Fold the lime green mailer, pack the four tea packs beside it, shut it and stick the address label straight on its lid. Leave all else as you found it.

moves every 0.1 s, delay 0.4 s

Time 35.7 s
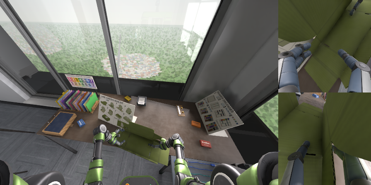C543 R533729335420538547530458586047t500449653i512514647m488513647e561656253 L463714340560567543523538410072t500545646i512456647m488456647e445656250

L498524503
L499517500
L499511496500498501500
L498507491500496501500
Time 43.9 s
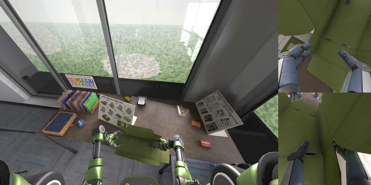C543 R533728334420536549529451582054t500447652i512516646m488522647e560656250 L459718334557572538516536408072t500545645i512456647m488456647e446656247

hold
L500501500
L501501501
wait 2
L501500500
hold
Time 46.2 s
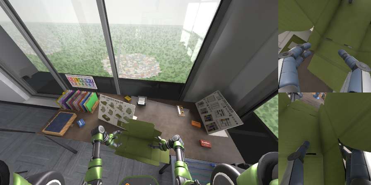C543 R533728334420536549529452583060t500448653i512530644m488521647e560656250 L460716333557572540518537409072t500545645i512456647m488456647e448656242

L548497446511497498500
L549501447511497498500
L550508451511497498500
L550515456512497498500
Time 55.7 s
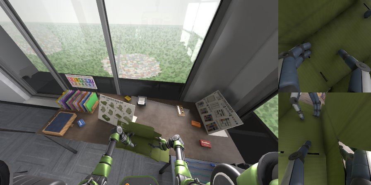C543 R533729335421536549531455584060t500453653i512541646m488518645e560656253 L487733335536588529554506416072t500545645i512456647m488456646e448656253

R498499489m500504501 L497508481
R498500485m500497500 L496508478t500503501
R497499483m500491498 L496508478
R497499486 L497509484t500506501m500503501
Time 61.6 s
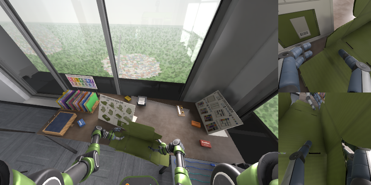C543 R532729329424537553535455582060t500455654i512540645m488524647e558657244 L456733352566561544557499418072t500546646i512456647m488458646e434649277

L494506484
L496506487
Lm500503500
Lm500505500
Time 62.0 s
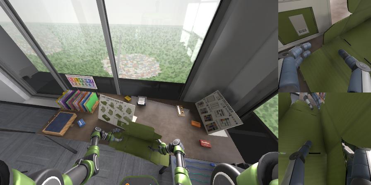C543 R532729329424537553535455582060t500455654i512540645m488524647e557657244 L455733349565561545557500418074t500546646i512456647m488452647e435651273

Lm500507500
Lm500508500
Lm500509500
R502509502502501495500 L499502495m500510500
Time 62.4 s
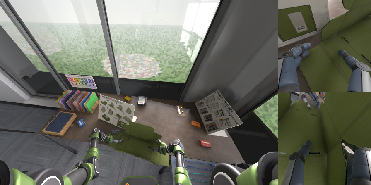C543 R532729329424537553535455582060t500455654i512540645m488524647e557656244 L454733346566561545556500417076t500546646i512456647m488450647e435651270

R502509503499501496500 L500494495m500511500
R502510503498501497500 L504488500496501499500m500512500
L512484511498507500500m500511500
L521485516500512500500m500510500
L528488515501515499500m500501500
L534493507501517498500m500495500
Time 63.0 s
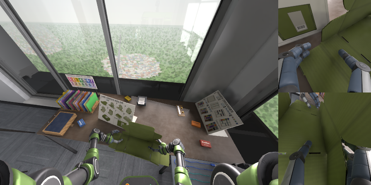C543 R533729329423539551535458584060t500455654i512540645m488524647e558656245 L454732345566562544556498417074t500546646i512456647m488454647e436652269

L537495500501517497500m500494500
L531497488500513498500
L519498476498506499500
L509499465497498500500
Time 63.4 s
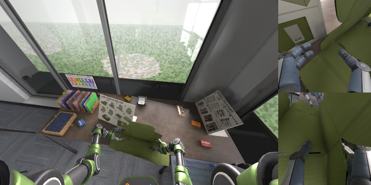C543 R533729329423539551535459584061t500454654i512540645m488524647e558656245 L461728349572561534544498410070t500546646i512456647m488460647e437649276

L506498461497493500500m500499500
L509497460496491499500
L516497461495491499500
L523497466494494498500
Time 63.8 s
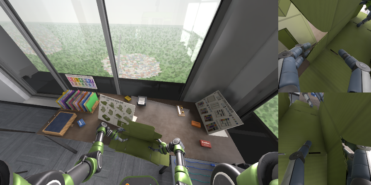C543 R533729329423539551535460584061t500454654i512540645m488524647e558656245 L469727343575560526535497406073t500546646i512456647m488456647e440651273

L530498474493499496500m500502500
L535499484495503496500
L538500494499505497500i500504500
L538502503504507500500i500505500
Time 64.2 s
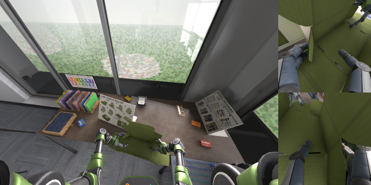C543 R533729329423539551535459584060t500454654i512540645m488523647e558656245 L473726331573561530544492410075t500546646i512453647m488455647e444655256

L538504511509507502500i500505500
L531504513510507502500
L521503509
L510501505
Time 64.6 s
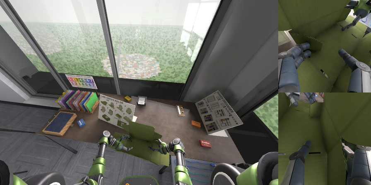C543 R533729329423539551535459584061t500454654i512540645m488524647e558656245 L484726327576560526540488409074t500546646i512455647m488456647e446656253

hold
Li500499500
Li500498500
L498500500500500501500i500497500
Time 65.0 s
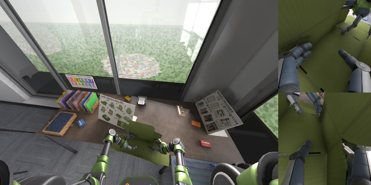C543 R533729329423539551535460584061t500454654i512540645m488524647e558656245 L492727330576559526535497406072t500546646i512459647m488456647e447655256

L484502494503501504500i500496500
L468503489506501506500
L454505489510502509500i500496500
L446505496513504510500
L442505504516505511500
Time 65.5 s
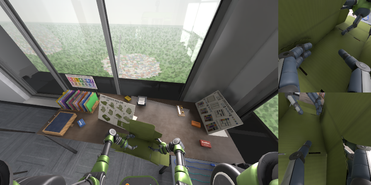C543 R533729329423539551536460584061t500454654i512540645m488525647e558656245 L491727330576559527534498406072t500546646i512458647m488456647e447656255

L439502510518506511500i500501500
L435497509518506511500i500501500
L432492506518505510500
L430488503518505510500
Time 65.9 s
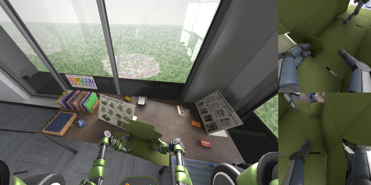C543 R533729329423539551536460584061t500454654i512540645m488525647e558657246 L475728328571563532531514406074t500546646i512454647m488456647e446656250

L433487498517505509500
L452492482515509508500
L475500466512513506500
L498505457509516505500
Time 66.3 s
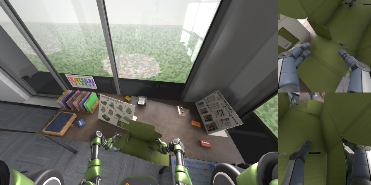C543 R533729329423539551536460584061t500454654i512540645m488525647e558656245 L453726331567562541523535409073t500546646i512455647m488456647e444656250

L514506458507517504500
L529503470505518504500
L539501486503518503500
L537497507503515503500
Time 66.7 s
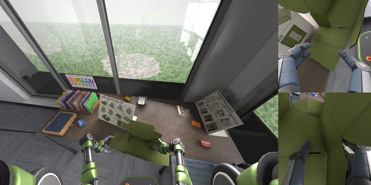C543 R533729329423539551535460584061t500454654i512540645m488525647e559656245 L442725323567561542509550414073t500546646i512455647m488456647e446656245

L530495524503512504500
L523492534505510504500
L521492537506510504500
L526493532507511503500
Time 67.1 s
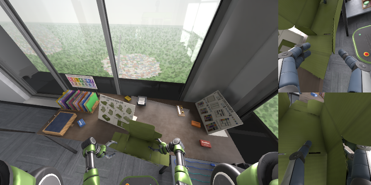C543 R533729329423539551536459584061t500454654i512540645m488525647e558657246 L452726316572562532491554416073t500546646i512455647m488456647e449656239

L533494525507513503500t500499500
L539495516506514502500t500498500
L542496509505515502500t500497500
L542498501503516502500
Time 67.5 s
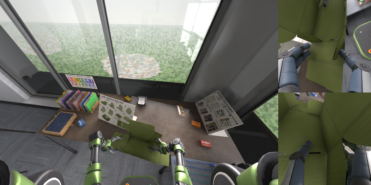C543 R533729329423539551536460584061t500454654i512540645m488525647e558656246 L459723326573563527479558421075t500547646i512455647m488456647e447656245

L542500494501516502500
L539502486499518502500t500497500
L534503480497519502500
L527504476496520501500
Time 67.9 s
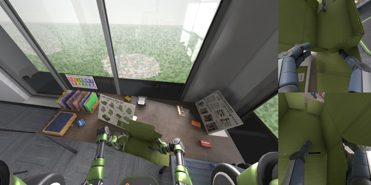C543 R533729329423539551536460584061t500454654i512540645m488525647e558656245 L472722330575564518465562430074t500546646i512455647m488456647e447656249

L520504476496519500500
L513503482497514500500t500501500
hold
L503501496
